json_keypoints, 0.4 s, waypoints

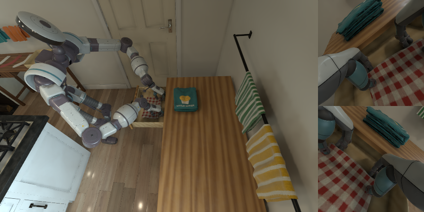R 740 -112 694, -7 0 -100, 99 12 -7, 37, tips 21 30 153, 30 87 154, 5 89 154. L 757 75 693, -7 1 -100, -99 13 7, 31, tips 21 -32 153, 30 -83 155, 6 -84 155. Base. Camera 958 -869 1886, -14 58 -81, 99 7 -12
{"right": {"points": [748.8, -111.7, 814.1, 712.0, -115.5, 696.4, 768.3, -108.9, 692.4], "thumb": [21.0, 30.3, 152.9], "index": [30.0, 86.6, 154.4], "middle": [5.5, 88.7, 154.0]}, "left": {"points": [765.1, 73.9, 812.6, 731.8, 78.6, 694.6, 781.9, 72.0, 691.1], "thumb": [20.9, -32.5, 153.2], "index": [29.9, -83.4, 154.5], "middle": [6.0, -83.7, 154.8]}, "base": [0.0, 0.0, 0.000]}

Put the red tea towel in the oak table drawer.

{"right": {"points": [746.2, -112.8, 814.0, 710.6, -115.7, 696.3, 763.5, -109.5, 692.3], "thumb": [21.1, 33.7, 152.3], "index": [30.0, 84.5, 153.9], "middle": [5.5, 86.0, 154.0]}, "left": {"points": [763.3, 73.8, 812.4, 734.0, 78.0, 694.3, 774.7, 72.6, 691.2], "thumb": [21.9, -40.6, 151.7], "index": [29.9, -78.0, 153.5], "middle": [5.9, -80.4, 153.8]}, "base": [0.5, -0.3, 0.000]}
